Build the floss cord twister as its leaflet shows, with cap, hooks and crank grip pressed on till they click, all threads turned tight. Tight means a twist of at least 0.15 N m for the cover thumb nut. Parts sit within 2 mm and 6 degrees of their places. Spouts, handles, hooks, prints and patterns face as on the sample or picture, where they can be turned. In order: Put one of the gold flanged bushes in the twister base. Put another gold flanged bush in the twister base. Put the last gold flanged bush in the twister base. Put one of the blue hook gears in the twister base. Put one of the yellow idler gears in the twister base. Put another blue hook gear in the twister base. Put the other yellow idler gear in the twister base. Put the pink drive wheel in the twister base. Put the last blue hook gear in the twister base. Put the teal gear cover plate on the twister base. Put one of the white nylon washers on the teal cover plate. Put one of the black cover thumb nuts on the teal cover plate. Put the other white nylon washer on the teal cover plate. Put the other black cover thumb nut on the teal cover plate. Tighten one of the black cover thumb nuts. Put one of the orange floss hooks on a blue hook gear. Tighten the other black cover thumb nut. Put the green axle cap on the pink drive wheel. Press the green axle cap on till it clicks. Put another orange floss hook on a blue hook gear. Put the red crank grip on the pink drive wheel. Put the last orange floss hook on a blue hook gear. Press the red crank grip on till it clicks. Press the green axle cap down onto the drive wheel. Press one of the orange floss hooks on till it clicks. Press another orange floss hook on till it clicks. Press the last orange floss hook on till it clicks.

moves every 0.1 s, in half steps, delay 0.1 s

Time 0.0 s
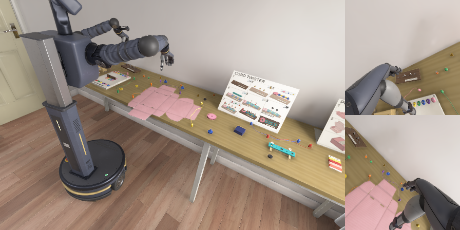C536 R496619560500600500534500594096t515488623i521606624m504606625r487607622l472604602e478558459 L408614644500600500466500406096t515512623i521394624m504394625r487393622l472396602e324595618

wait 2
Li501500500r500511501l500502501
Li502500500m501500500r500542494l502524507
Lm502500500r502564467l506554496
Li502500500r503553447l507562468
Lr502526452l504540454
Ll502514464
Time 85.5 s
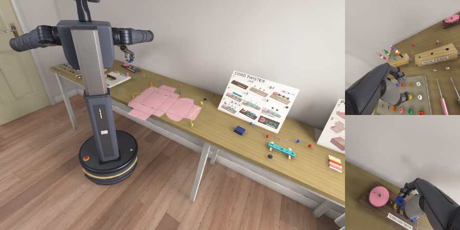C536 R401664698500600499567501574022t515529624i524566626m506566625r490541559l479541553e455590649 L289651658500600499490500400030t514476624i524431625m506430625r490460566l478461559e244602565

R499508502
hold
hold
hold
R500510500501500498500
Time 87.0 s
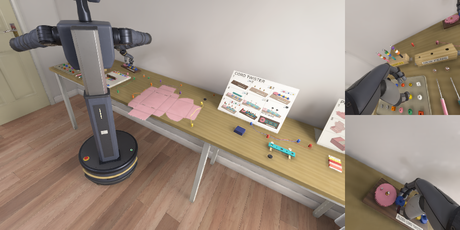C536 R401674698500600500567500574022t515529624i524565626m506566625r490541559l479541553e452595649 L289651658500600500490500400030t514476624i524431625m506430625r490460566l478461559e244602565

R500512500
R500508500e495498502
hold
R500500500
hold
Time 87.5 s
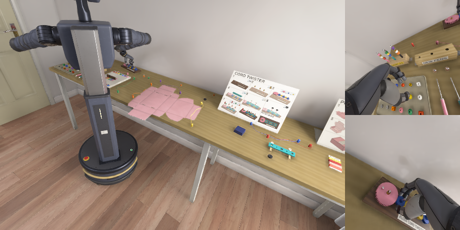C536 R401676698500600500567500574022t515528624i524565626m506566625r490541559l479541553e452595649 L289651658500600500490500400030t514476624i524431625m506430625r490460566l478461559e244602565

Rt501505499i499497499m500499500
Rt500502500i500499500
R500496500t500499500i500501500m500501500
R500490500t500498500i500502500m500502500
R500484500t500497500i500504500m500504500
R500470500t500496500i500505500m500505500
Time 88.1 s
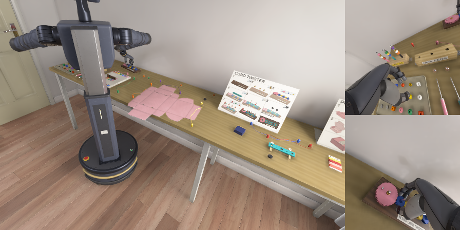C536 R401674698500600500567500574026t515527625i524567626m506567625r490541559l479541553e452594649 L289651658500600499490500400030t514476624i524431625m506430625r490460566l478461559e244602565

R501456498t500495500r500500502l500499502
R503438491t500497500r500498503
R508426478r500498503l501498503e527462495
R513424458r500499503l501498503
R517432442l501499503
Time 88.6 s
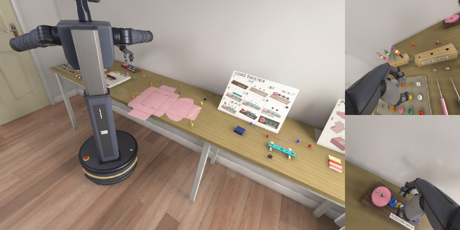C536 R402659695500600500567499574035t515522625i524571626m506572625r490539562l479539556e458587648 L289651658500600499490500400030t514476624i524431625m506430625r490460566l478461559e244602565

R514452450r500500502l500500502
R509472469r500500502
R504490489l500500502
R501498498r500501501
Rr500501501
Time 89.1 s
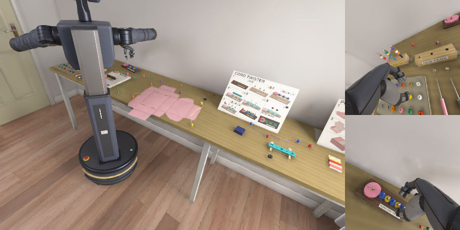C536 R405650686500600500567500574035t515522625i524571626m506572625r490539565l478539559e463584646 L289651658500600500490500400030t514476624i524431625m506430625r490460566l478461559e244602565

hold
R498500499
R491500497500498500500
R481500493500492500500
R458500487500478500500
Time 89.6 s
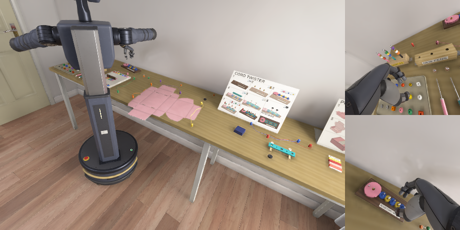C536 R404650686500600500566500575035t515522625i524571626m506572625r490540566l479539560e462584646 L289650658500600500490500400030t514476624i524431625m506430625r490460566l478461559e244602565

R436500478500464500500e474498514
R421500473500450500500e471494515
R412498472500442500500e471492515
R415500470500444500500
R422500473499452502500
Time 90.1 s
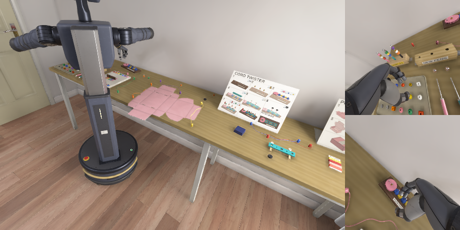C536 R385650680501600500531500595035t515522625i524571626m506572625r490540566l479539560e454584650 L289651658500600500490500400030t514476624i524431625m506430625r490460566l478461559e244602565

R444500479499466502500
R464500487499482502500
R485500494
hold
hold
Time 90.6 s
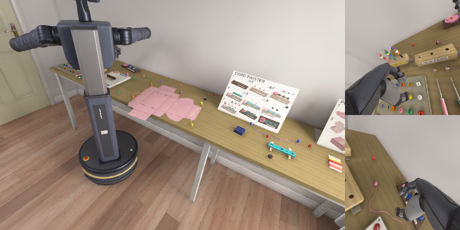C536 R374650676500600500510500599035t515522625i524571626m506572625r490540566l479539560e451584652 L289650658500600500490500400030t514476624i524431625m506430625r490460566l478461559e244602565

hold
B498500501
B494500503
B488500505
B483500506
B479500508
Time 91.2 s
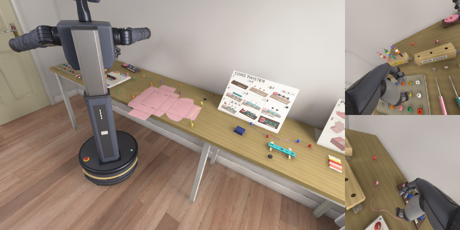C536 R373651673500600500509501600035t515522625i524571626m506572625r490540566l479539560e451584648 L289651654500600499491499400030t514476624i524431625m506430625r490460566l478461559e245602559

B475500510
B470500512
B465500513
B461500516
B457499518
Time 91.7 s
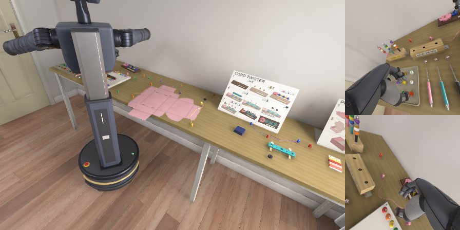C536 R373651658500600500505500600035t515522625i524571626m506572625r490540566l479539560e451584636 L290651636501600499496499400030t514476624i524431625m506430625r490460566l478461559e250602538

B453499520
R498498499 B450499521
B446499522
L501498498 B443499524
B440499525
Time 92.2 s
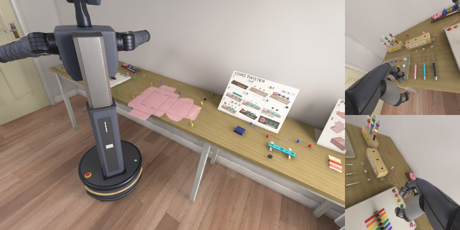C536 R373650633500600500497500600035t515522625i524571626m506572625r490540566l479539560e453584616 L292651604501600499503499400030t514476624i524431625m506430625r490460566l478461559e261602502

B437498527
B434498528
B432498528
R501500498 B430498528
B428498530
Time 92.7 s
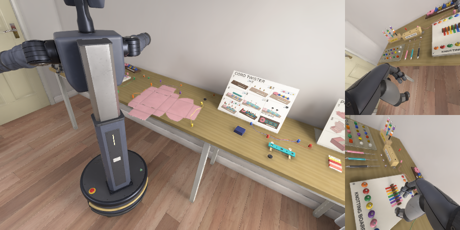C536 R376650599500600500487500599035t515522625i524571626m506572625r490540566l479539560e457584591 L298651562501600500514500401030t514476624i524431625m506430625r490460566l478461559e278602457

B426498530
B425498531
B424498532
B423498532
B423497532
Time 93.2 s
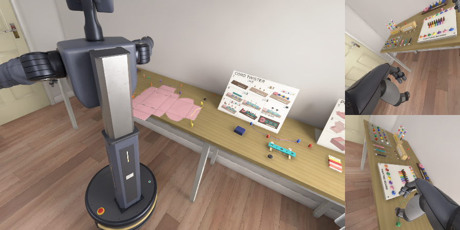C536 R385650562500600500476500597035t515522625i524571626m506572625r490540566l479539560e466584563 L311650516501600500525500403030t514476624i524431625m506430625r490460566l478461559e304602409

B424497533
B424497531
B424498529
B425498530
B426498531
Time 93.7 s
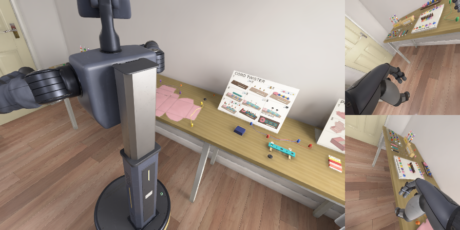C536 R397650525500600500464500593035t515522625i524571626m506572625r490540566l479539560e478584536 L330651471501600500536500407030t514476624i524431625m506430625r490460566l478461559e335602363

L500500500 B428498531
B429498529
B431498529
B434498527
B437498526
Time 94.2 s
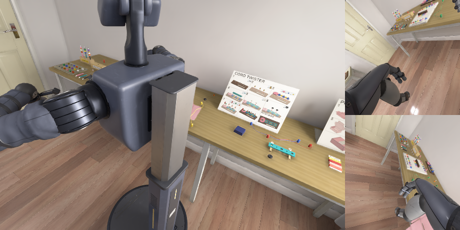C536 R413650492500600500454500589035t515522625i524571626m506572625r490540566l479539560e492584512 L352650431501600500547500412030t514476624i524431625m506430625r490460566l478461559e369602325

B439498525
B442498523
B446498521
B449499520
B453499518
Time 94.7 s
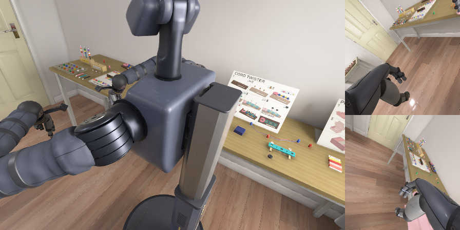C536 R429650467500600500446500584035t515522625i524571626m506572625r490540566l479539560e505584495 L374650400501600500555500416030t514476624i524431625m506430625r490460566l478461559e399602297

R501500503 B457499517
L499500502 B461499516
B465499514
B469499511
L499502502 B474499509
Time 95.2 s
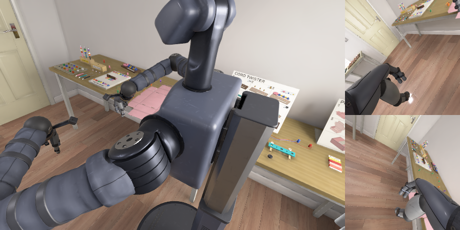C536 R441650450500600500441500580035t515522625i524571626m506572625r490540566l479539560e514584483 L390650380501600500560500420030t514476624i524431625m506430625r490460566l478461559e421602280

B479500506
B484500505
B488500504
B492500504
hold
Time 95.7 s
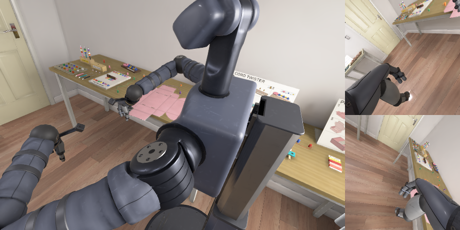C536 R447650444500600500439500579035t515522625i524571626m506572625r490540566l479539560e519584479 L398650373501600500562500421030t514476624i524431625m506430625r490460566l478461559e429602274

B500500499
B501500493
B500500486
B500500480
L502498501 B500500474
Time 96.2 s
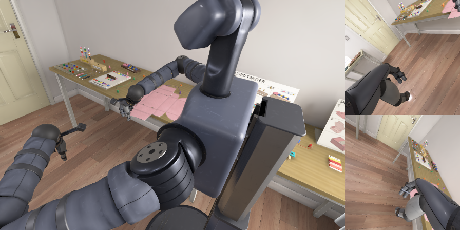C536 R450650446500600500441500581035t515522625i524571626m506572625r490540566l479539560e524584480 L399651376501600500559499420030t514476624i524431625m506430625r490460566l478461559e427602278

R502500501 L501498503 B500500467
B500500461
B500500456
R501500503 B500500452
B500500446
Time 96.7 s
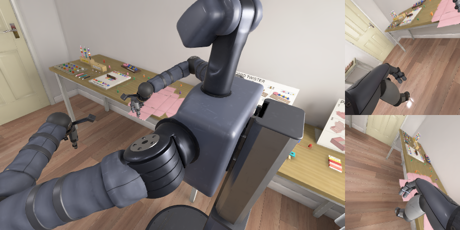C536 R464650458500600500453500588035t515522625i524571626m506572625r490540566l479539560e544584481 L404651396501600500548500412030t514476624i524431625m506430625r490460566l478461559e418602296

B500500441
R502500501 L502500501 B499500437
B499500433
B500500429
L502498501 B500500426
